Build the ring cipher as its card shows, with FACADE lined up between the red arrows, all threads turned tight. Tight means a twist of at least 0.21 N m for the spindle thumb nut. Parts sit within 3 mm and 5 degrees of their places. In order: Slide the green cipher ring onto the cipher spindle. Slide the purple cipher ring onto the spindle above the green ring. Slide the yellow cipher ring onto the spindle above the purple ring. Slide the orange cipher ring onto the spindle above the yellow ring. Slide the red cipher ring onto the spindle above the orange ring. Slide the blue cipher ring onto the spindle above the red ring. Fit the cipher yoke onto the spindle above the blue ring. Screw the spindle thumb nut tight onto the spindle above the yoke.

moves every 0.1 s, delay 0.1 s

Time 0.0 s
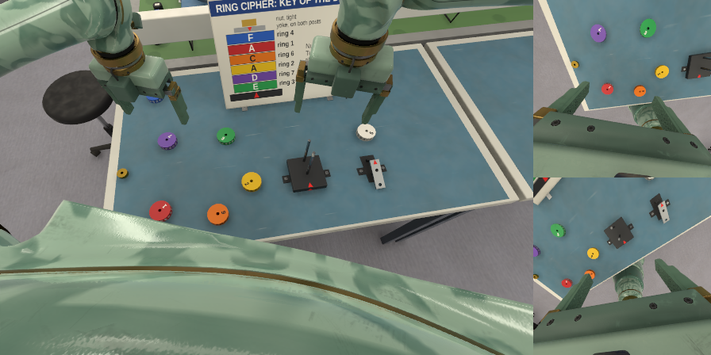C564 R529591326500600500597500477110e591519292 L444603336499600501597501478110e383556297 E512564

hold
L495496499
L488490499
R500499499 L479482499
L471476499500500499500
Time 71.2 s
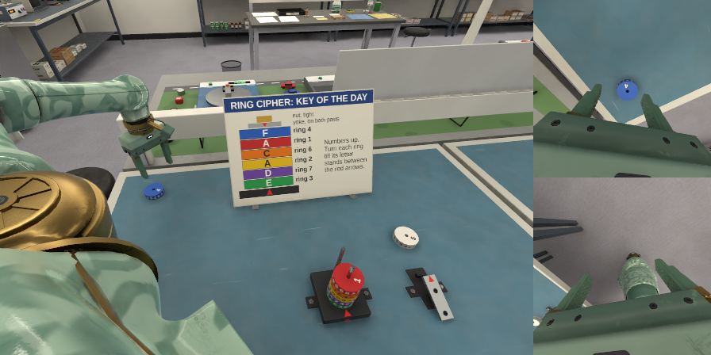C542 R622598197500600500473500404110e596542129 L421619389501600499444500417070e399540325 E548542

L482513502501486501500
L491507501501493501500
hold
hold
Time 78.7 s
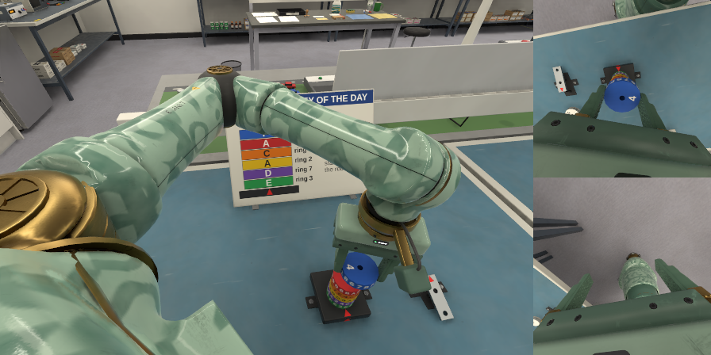C542 R622598197500600500473500404110e596542129 L538599302500600500403500525056e482545348 E548542

hold
hold
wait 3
L498499501500507500500
L496499501500515500500
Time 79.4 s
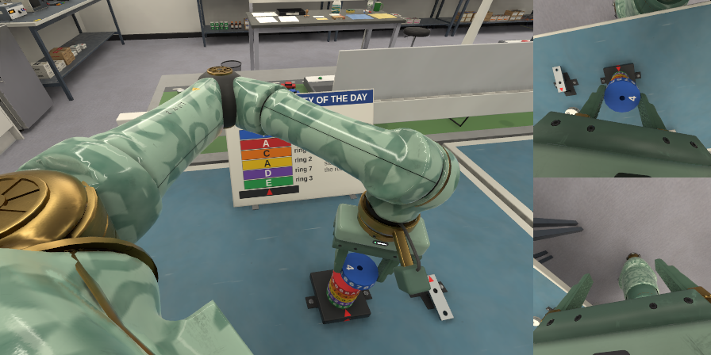C542 R622598197500600500473500404110e596542129 L538600302500600500403500525056e482546348 E548542

L495499502500521500500
L495499502500522499500
L496500502500518499500
L497500501500511500500
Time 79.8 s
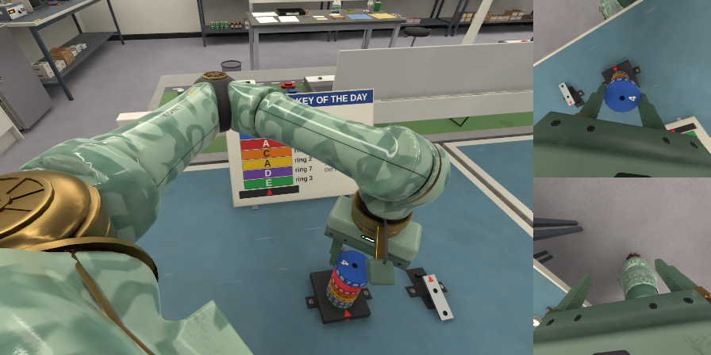C542 R622598197500600500473500404110e596542129 L536599303500600500416500554056e480548348 E548542

L498500500500505500500
hold
hold
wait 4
L504505506
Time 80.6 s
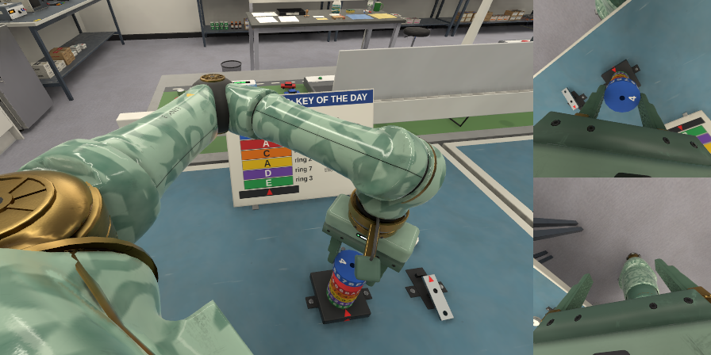C542 R622598197500600500473500404110e596542129 L535600303500600500420500560056e479549349 E548542

L509511512500501500500
L509513512
L507511510
L504508506
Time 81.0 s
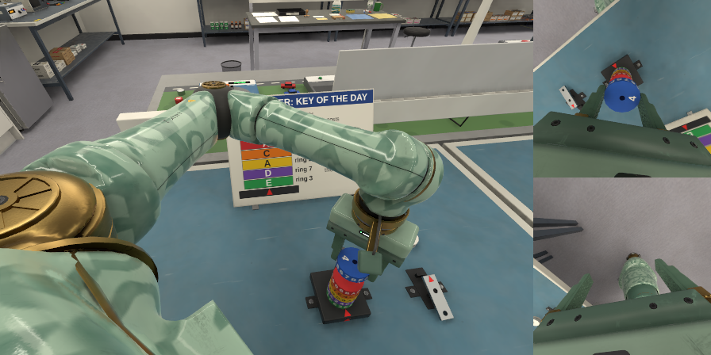C542 R622598197500600500473500404110e596542129 L538604307500600500421500561056e479552348 E548542

L501505502
L500504500
L500504499
L500505499
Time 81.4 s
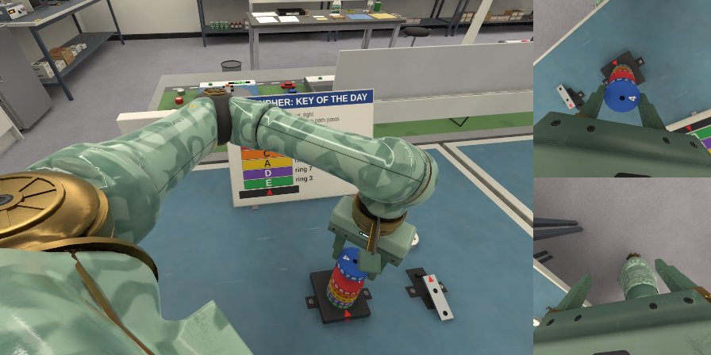C542 R622598197500600500473500404110e596542129 L539606308500600500421500561056e479554348 E548542

L500504500
L499502500
hold
hold
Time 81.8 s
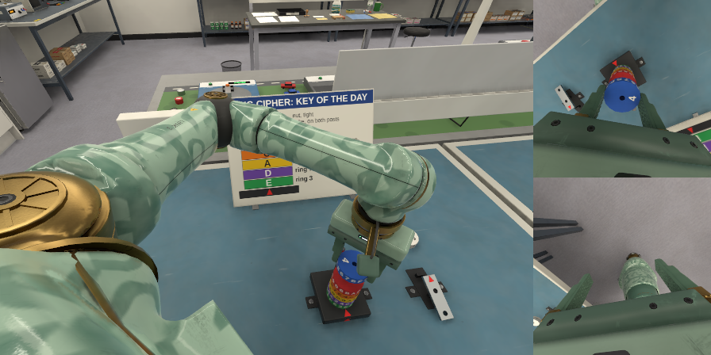C542 R622598197500600500473500404110e596542129 L539608308500600500421500561056e479556348 E548542

hold
L500508500
L500516500
L500516499
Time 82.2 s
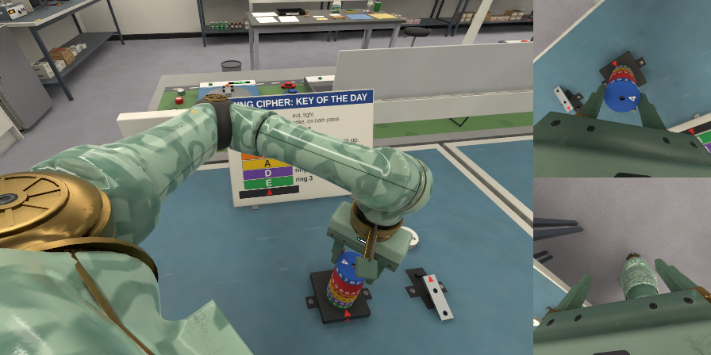C542 R622598197500600500473500404110e596542129 L539611308500600500421500561056e478557347 E548542

L500513500
L500509500
L500505500
hold
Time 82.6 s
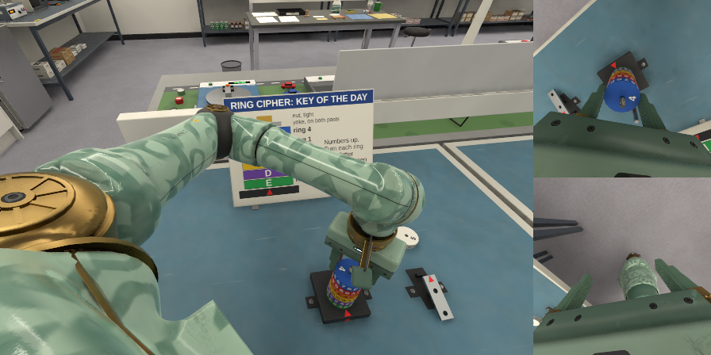C542 R622598197500600500473500404110e596542129 L540616308500600500421500561056e478561346 E548542

hold
R500500500500500500460 L500501499500500500514
R500500500500500500460
R500500500500500500460 L499501500
